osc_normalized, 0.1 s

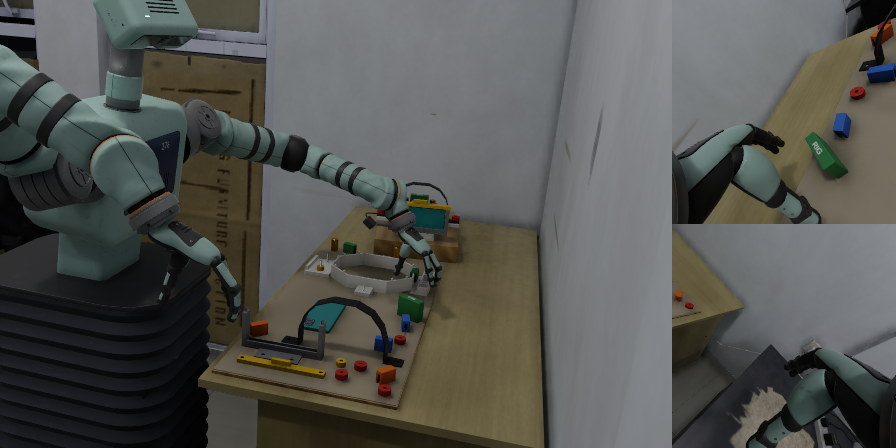R 391 -401 306, 0 0 -100, 100 0 0, 81, tips 13 -10 103, 18 89 104, 3 90 105. L 578 344 94, 0 0 -100, -94 35 0, 81, tips 13 9 104, 18 -88 105, 3 -87 105. Base. Camera 752 -1147 685, -23 92 -30, 96 26 6

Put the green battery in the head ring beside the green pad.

[0.000, 0.000, 0.000, 0.000, 0.000, 0.000, -1.00, 0.000, 0.000, 0.000, 0.000, 0.000, 0.000, 0.000, 0.000, 0.000, 0.003, -0.079, -0.002, -0.002, -0.003, -0.073, -1.00, 0.000, 0.000, 0.000, 0.000, 0.000, 0.000, 0.000, 0.000, 0.000, 0.000, 0.000, 0.000]
